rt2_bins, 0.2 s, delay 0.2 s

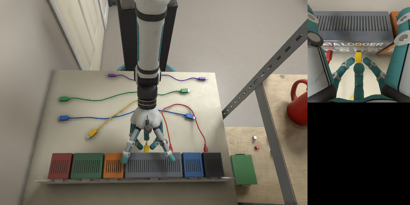R 614 -129 65, 69 -12 -72, -67 -48 -57, 95, tips 0 -125 123, 111 -36 129, 12 16 146, 13 -17 93, -18 -6 146. Base. Camera 768 -174 756, -41 13 -90, 19 98 6

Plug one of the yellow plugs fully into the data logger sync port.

0 123 129 127 128 128 128 105 128 128 128 128 128 128 128 128 128 128 128 128 128 128 128 128 128 128
